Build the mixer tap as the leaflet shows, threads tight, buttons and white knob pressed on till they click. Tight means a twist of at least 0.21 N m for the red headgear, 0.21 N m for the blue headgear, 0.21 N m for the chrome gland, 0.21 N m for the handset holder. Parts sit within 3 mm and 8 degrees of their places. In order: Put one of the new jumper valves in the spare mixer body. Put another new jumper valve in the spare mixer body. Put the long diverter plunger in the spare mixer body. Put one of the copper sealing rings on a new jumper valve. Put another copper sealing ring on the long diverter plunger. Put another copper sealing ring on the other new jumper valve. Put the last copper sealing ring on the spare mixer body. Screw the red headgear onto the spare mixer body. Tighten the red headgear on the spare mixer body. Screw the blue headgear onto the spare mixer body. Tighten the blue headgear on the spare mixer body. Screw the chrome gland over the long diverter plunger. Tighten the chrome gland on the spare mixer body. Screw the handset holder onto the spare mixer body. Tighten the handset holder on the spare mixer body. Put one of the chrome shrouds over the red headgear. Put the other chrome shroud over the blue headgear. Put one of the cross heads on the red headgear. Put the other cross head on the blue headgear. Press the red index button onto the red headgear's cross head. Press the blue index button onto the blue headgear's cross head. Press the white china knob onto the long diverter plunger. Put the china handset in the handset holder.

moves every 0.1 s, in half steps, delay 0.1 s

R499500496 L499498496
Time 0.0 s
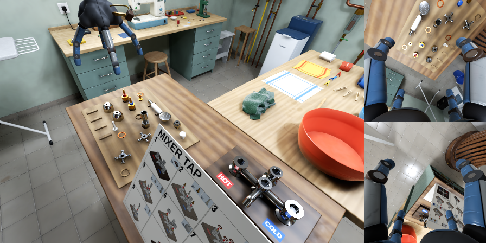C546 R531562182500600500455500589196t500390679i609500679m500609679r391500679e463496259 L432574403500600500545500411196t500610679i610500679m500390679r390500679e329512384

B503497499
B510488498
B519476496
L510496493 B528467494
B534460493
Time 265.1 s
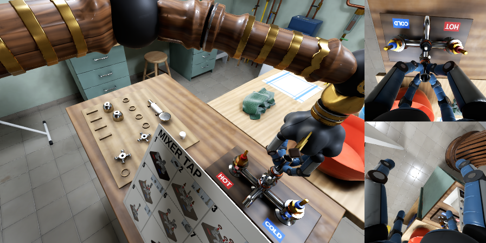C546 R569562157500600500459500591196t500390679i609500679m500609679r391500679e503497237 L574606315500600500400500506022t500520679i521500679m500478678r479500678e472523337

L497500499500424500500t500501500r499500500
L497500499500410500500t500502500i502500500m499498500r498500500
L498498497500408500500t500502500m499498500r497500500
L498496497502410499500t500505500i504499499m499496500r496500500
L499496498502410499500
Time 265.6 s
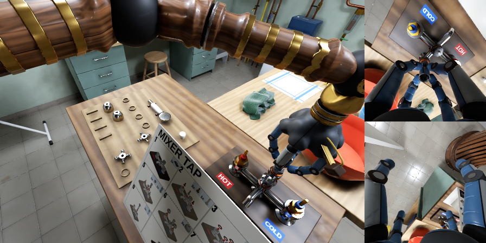C546 R569562157500600500459500591196t500390679i609500679m500609679r391500679e503497237 L574606315499600500423500436028t500523679i524500680m500475678r476499678e472522336

L499496498500410500500m500499500
L498496497499410498500i501500500r499501500
L498498497499410498500t500501500r499501500
L497498499500410500500
L497498499500410500500
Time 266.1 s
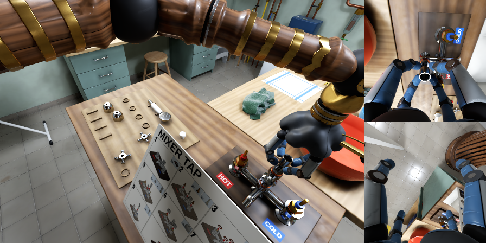C546 R569562157500600500459500591196t500390679i609500679m500609679r391500679e503497237 L574606315500600500491500400034t500527679i527500679m500473678r474500678e472520336

L498498497502410499500
L498496497502410499500
L498494497500410500500
L499496498500410500500
L499498498500410500500
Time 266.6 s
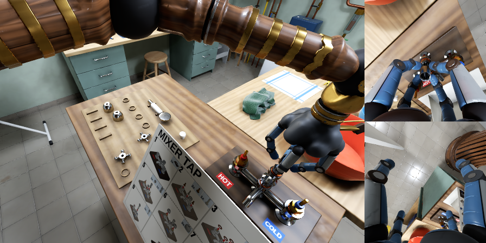C546 R569562157500600500459500591196t500390679i609500679m500609679r391500679e503497237 L574606315500600500577500437035t500527679i527500679m500473678r473500679e472518336

L498498497500410500500e510494489
L498498497500410500500
L499496498502408499500
L497496499502406499500
L499496498500406500500
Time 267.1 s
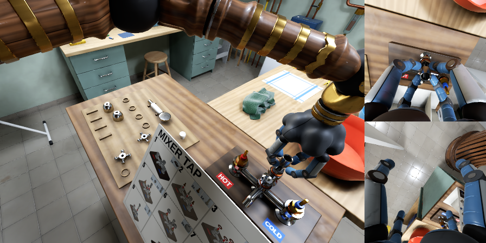C546 R569562157500600500459500591196t500390679i609500679m500609679r391500679e503497237 L574606315500600500599500511035t500527679i527500679m500473678r473500679e473515335

L499498498500406500500
L496498498500406500500
L496496498500406500500
L499496498502406499500e511490487
L499498498502406499500
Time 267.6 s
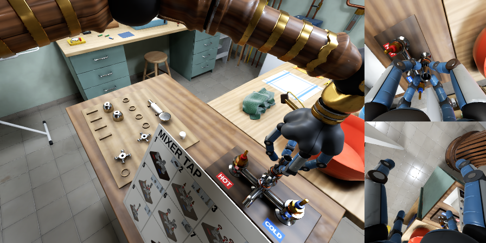C546 R569562157500600500459500591196t500390679i609500679m500609679r391500679e503497237 L574605315500600500543500590035t500527679i527500679m500473678r473500679e473512334

L498496497500406500500
L498496497500406500500
L499496498500406500500
L499498498500406500500
L499498498500406500500e514482480
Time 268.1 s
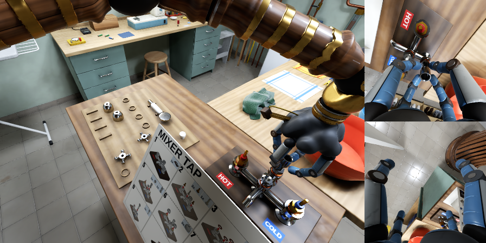C546 R569562157500600500459500591196t500390679i609500679m500609679r391500679e503497237 L574605315500600500454500589035t500527679i527500679m500473678r473500679e474508332

L498496497500406500500
L498494497500436500500
L496498498500476500500
hold
L497498499500500500500
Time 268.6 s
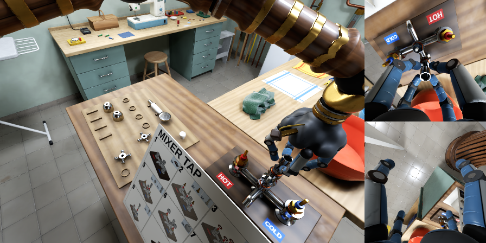C546 R569562157500600500459500591196t500390679i609500679m500609679r391500679e503497237 L574605315500600500413500550035t500527679i527500679m500473678r473500679e475503330

L499498498
hold
Lt500498500i499500500
L498498497500502500500t500494500i495500500m500504500r504500500
L498498497500504500500
L497498499500506500500t500494500i495500500m500504500r504500500
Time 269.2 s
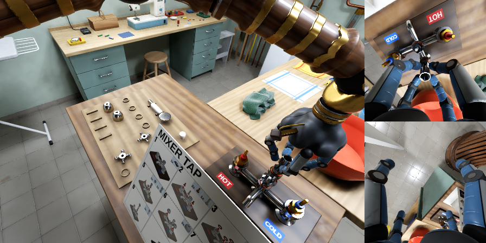C546 R569562157500600500459500591196t500390679i609500679m500609679r391500679e503497237 L574605315499600500413499550032t500525679i526500679m500474679r474500679e475503330

L497498499502510499500t500494500i495500500m500505500r505500500
L499498498502536499500t500500499i495500500m501500500r505500500
L499498498500572500500t500497498i498500499m500502499r501500499
L499500498500590500500t500493496i493501496m500507496r506499496
L499498498500592500500t500490495i489501493m500512494r511499493
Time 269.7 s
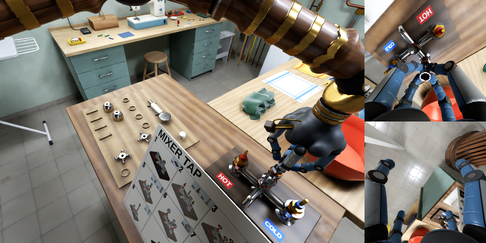C546 R569562157500600500459500591196t500390679i609500679m500609679r391500679e503497237 L574605315500600500433499574026t500521679i521499680m500476679r477501680e475504331

L498498497500594500500t500489495i486501493m500514493r513499493
L498498497500594500500
L498496497500594500500
L498496497500594500500
L497498495500594500500
